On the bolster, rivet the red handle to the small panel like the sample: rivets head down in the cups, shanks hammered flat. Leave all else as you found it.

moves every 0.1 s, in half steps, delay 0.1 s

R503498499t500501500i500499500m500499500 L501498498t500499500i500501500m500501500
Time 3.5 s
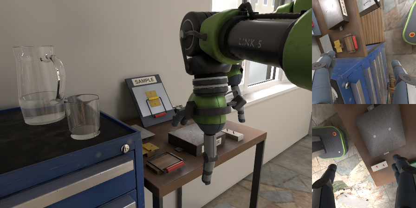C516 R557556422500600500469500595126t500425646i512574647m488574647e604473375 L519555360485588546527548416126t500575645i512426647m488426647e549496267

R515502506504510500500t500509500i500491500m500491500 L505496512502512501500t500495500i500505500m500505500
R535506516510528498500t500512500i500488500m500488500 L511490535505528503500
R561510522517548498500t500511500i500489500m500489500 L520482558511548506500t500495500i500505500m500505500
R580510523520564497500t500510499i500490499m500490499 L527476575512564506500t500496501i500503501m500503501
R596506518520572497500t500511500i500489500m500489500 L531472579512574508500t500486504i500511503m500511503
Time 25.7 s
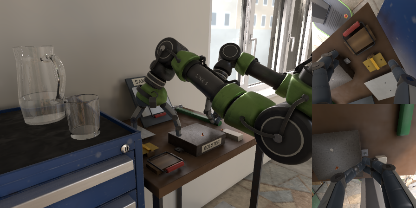C516 R551571443501600500579500562000t500494645i512504646m488504646e636544411 L499567407509600499400509504118t500568646i512433647m488433647e561539341

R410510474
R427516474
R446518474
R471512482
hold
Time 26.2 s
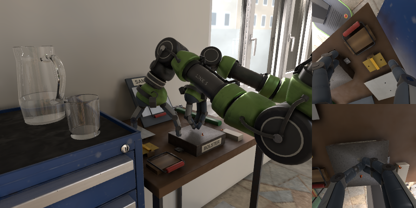C516 R534574438501600500579499561000t500494645i512504646m488504646e624543416 L499567407509600499400509504118t500568646i512433647m488433647e561539341

R498500496
hold
hold
R510480504t500498500i500502500m500502500
R523464510502500499500t500482503i500519503m500519503
R547464520506500493500t500465502i500536502m500536502
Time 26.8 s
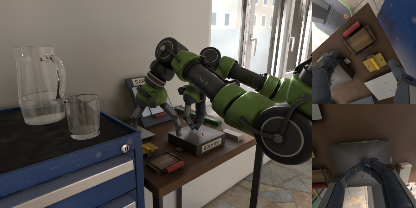C516 R534573438500600500579500561000t500493645i512505646m488505646e624543416 L499567407509600499400509504118t500568646i512433647m488433647e561539341

R569478526510500487500t500462500i500540500m500540500
R585492534511500485500t500471498i500528498m500530498
R590498537513500484500i500516498
R591498538512500482500
R591500538514500481500
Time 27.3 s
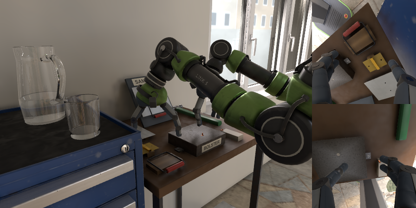C516 R550569445509599507578489561076t500452646i512545647m488546647e629543415 L499566407509600499400509504118t500568646i512433647m488433647e561539341

R592506540511500485500
R589512539
R580516532
R564514526
R541510516
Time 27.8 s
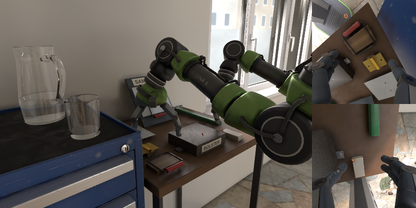C516 R568571453516598512577480560079t500451646i512547647m488547647e638544410 L499566407509600499400509504118t500568646i512433647m488433647e561539341

R520504507
hold
hold
hold
R501512497
R501524497
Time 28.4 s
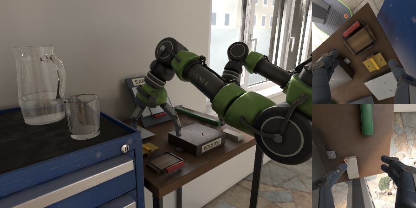C516 R572572455516598513577479560079t500451646i512547647m488547647e640543408 L499567407509600499400509504118t500568646i512433647m488433647e561539341

R503526497
R501518497
R501510497
hold
R503500497
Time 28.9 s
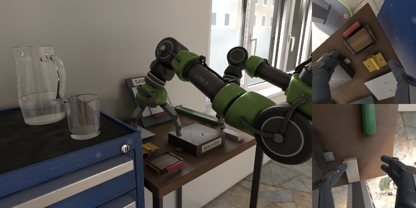C516 R572577454516598512577479560079t500452645i512547647m488547647e641543407 L499566407509600499400509504118t500568646i512433647m488433647e561539341

R506500498
R507500497
R507502497
hold
R507502495
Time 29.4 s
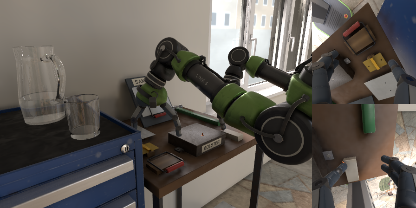C516 R573577454516598512577480560079t500452645i512547647m488547647e642543407 L499567407509600499400509504118t500568646i512433647m488433647e561539341

Rt500499500
R507504497
R507504497
R509502496
R511500495
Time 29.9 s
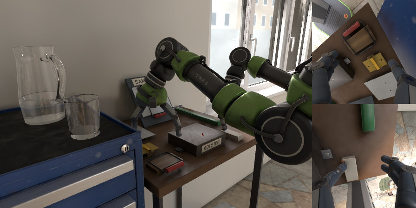C516 R574577454516598512577480560079t500451645i512547647m488547647e643543406 L499567407509600499400509504118t500568646i512433647m488433647e561539341

R511498495
R510492494
R510486494
R509478494
R506474498
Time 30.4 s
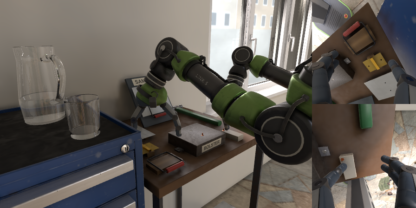C516 R576576453516598513577479560079t500451645i512547647m488547647e645543405 L499566407509600499400509504118t500568646i512433647m488433647e561539341

R504478498
hold
hold
hold
hold
R488498492496500506500t500509500i500492500m500491500
